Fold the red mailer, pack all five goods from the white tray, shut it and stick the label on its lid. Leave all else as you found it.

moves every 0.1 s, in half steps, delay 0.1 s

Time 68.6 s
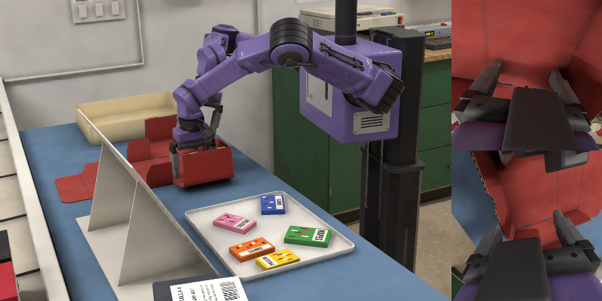C519 R473628650475595482412470463094e497576743 L474647620498600506592500539093e536553575

R484556494507500483500e488530475
R490566498511500472500e487534468
R492568497513500467500
R495564498514500469500
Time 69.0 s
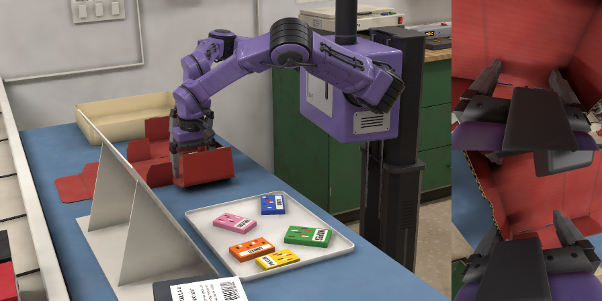C519 R470635648486598487409482462094e495580736 L474647620497600506592500539093e536553575

R497552499509500478500
R498540501505500487500
R496528500
R496524500501500497500
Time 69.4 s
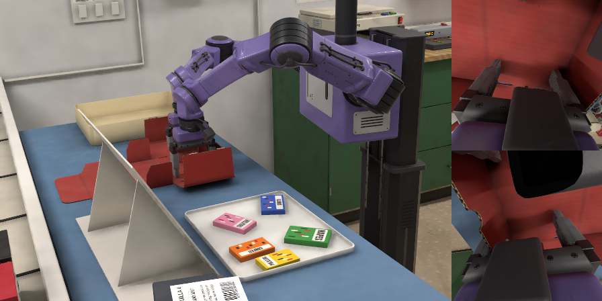C519 R470646648505600495408503461094e493584730 L474647620497600506592500539093e536553575

R495518498 L494498501e502506490
R495520498 L483458501504500500500
L460422490505500502500
L441408473
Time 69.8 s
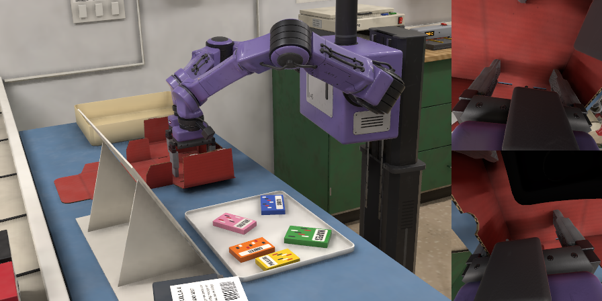C519 R470647648505600495408502461093e493585730 L473645620498600506592500539094e536554574

L431420453
L425432440
L429452425497500499500
L439478409494500496500
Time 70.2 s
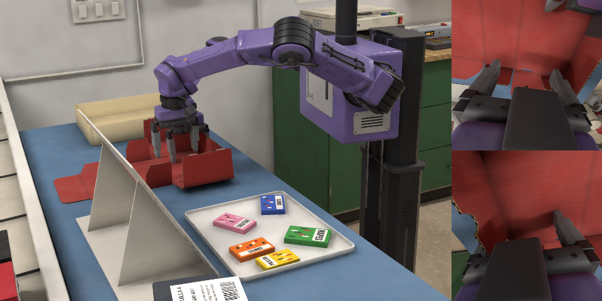C519 R470647648504600495408501461093e493585730 L462628613497600508592500539094e537553574

L458498416
L476506449
L489504481498500501500
hold
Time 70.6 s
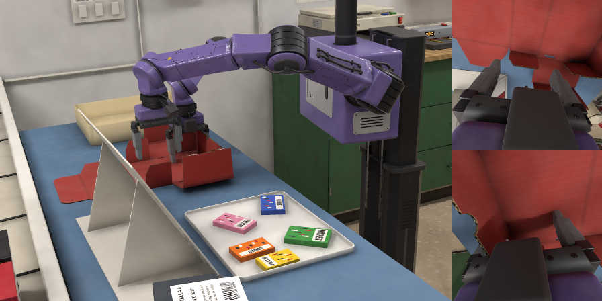C519 R470647648504600495408501461093e493585730 L454625599498600506592499539094e534557574

hold
hold
hold
L495506498
L493508499
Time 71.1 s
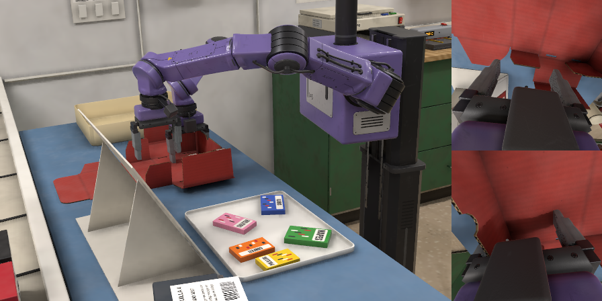C519 R470647648504600495408501461094e493585730 L454625599498600505592500539094e534557574

hold
L493506499
hold
hold
L495508498
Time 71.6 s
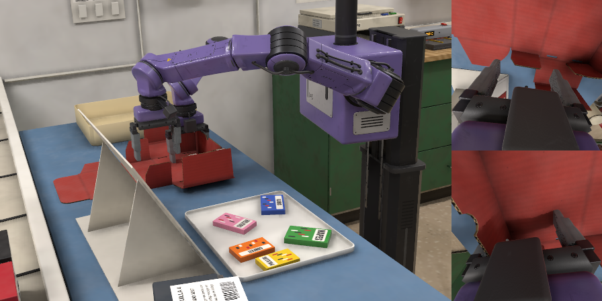C519 R470647648504600495408501461094e493585730 L453626599498600505592500539094e534558574

L495536498499500498500
R500516500501500493492 L495568498e488528494
L496578502e488532493
L500566504
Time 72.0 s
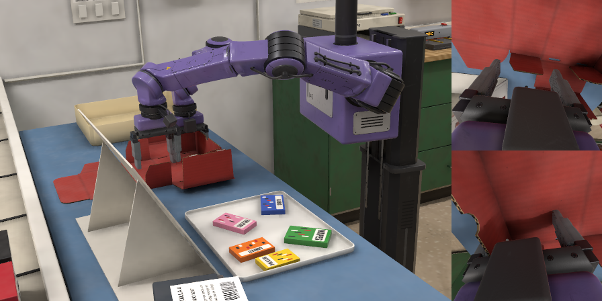C519 R470647648503600494408501461091e493585730 L453633599499600505592499539094e533560574

L512538507
L523514511
R500518500501500493505 L531488514
L533472518
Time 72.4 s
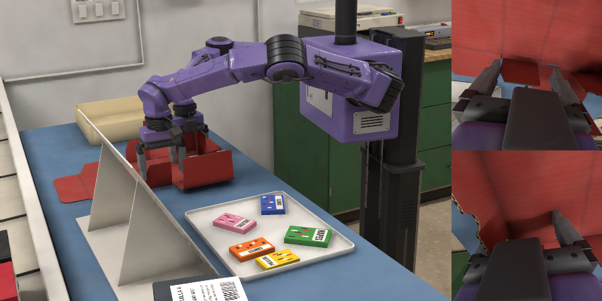C519 R470647648503600494408501461090e493585730 L456639600498600504592500539094e533562573

R500516500503502492500 L539466521
L542466522
L546472522
L546480522502500495496
